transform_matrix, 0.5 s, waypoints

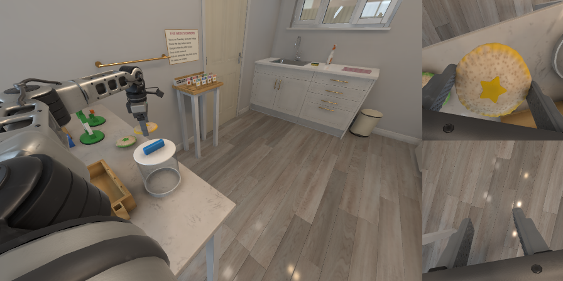R 592 -208 1114, 43 21 -88, 44 -90 0, 50. L 335 652 1023, 0 0 -100, -50 -87 0, 85. Base. Head 43 35. Camera 104 60 1364, 60 56 -58, 68 -73 0
right matrix: 0.789 0.441 0.428 0.592 0.385 -0.898 0.214 -0.208 0.479 -0.004 -0.878 1.114; gripper: 0.050
left matrix: 0.866 -0.499 -0.001 0.335 -0.499 -0.866 -0.002 0.652 0.000 0.002 -1.000 1.023; gripper: 0.085
base: 0.000 0.000 0.000
head: 0.750 0.620

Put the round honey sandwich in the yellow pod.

right matrix: 0.790 0.439 0.428 0.592 0.384 -0.898 0.213 -0.208 0.478 -0.004 -0.878 1.114
left matrix: 0.874 -0.487 0.001 0.335 -0.487 -0.874 -0.002 0.652 0.002 0.002 -1.000 1.023; gripper: 0.083
base: -0.013 0.000 0.012
